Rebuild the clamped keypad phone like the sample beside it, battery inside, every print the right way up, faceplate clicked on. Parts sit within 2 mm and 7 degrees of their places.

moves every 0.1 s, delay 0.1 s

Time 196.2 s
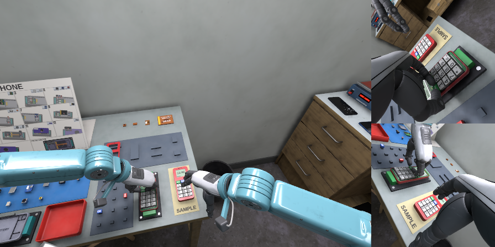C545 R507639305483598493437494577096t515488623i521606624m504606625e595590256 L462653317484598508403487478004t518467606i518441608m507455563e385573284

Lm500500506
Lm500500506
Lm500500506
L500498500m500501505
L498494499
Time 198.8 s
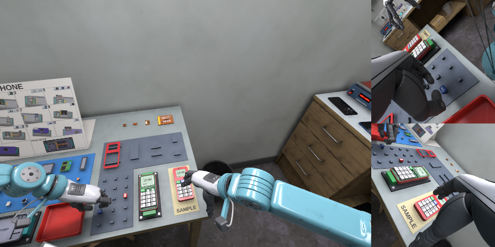C545 R507639305483598493437494577096t515488623i521606624m504606625e595590256 L427653302501600500402501481008t518469607i518437608m507457574e370549269

L502509499
L501509499500499500500
L501508499
L501507500
L500505500
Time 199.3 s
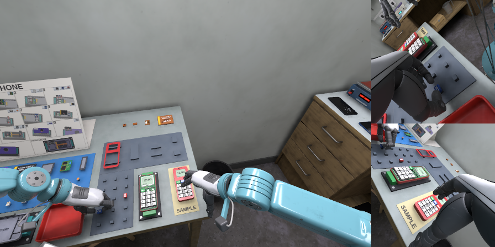C545 R507639305483598493437494577096t515488623i521606624m504606625e595590256 L428657302501600500402501481008t518470607i518436608m507457574e371554271

L499503500
L500501500
hold
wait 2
Lt500495500i501506500
hold
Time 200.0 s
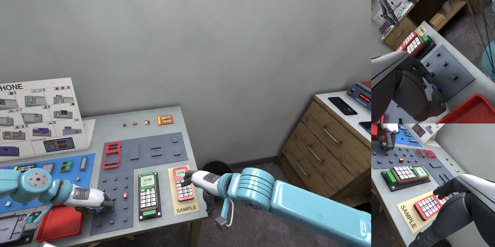C545 R507639305483598493437494577096t515488623i521606624m504606625e595590256 L428658302501600500402501481008t518470607i518436608m507457574e371554271

Li501506500
Lt500499500
Lt500501499i500502498
Lt500499498i500504497m500500498
L500499500i500503498m500500497
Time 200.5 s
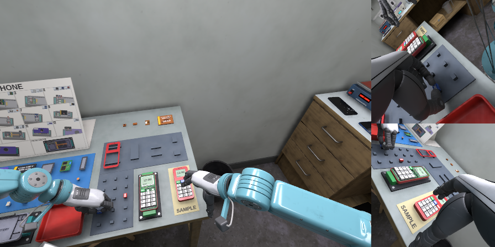C545 R507639305483598493437494577096t515488623i521606624m504606625e595590256 L428658302501600500402501481003t517467607i519442609m507457574e371554271

L501495500t501496498i501504499m500500497
L505488502500500501500t501495498i501505498m500500497
L512482506501500502500i501506497m500500497
L522480509502500503500t500494497i501507497m500500497
L531483513502499503500
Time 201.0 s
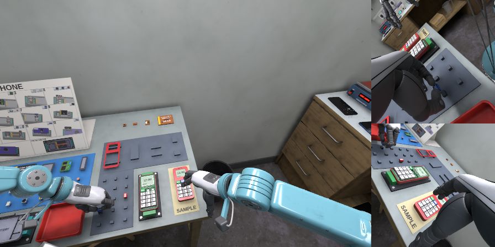C545 R507639305483598493437494577096t515488623i521606624m504606625e595590256 L432652303499600501402499481003t518467607i518442608m507456569e371552271

L537487516502499503500m500500497
L541491518502499504500
L543495519502499504500m500500497
L544499520503499504500
L541502518503499504500
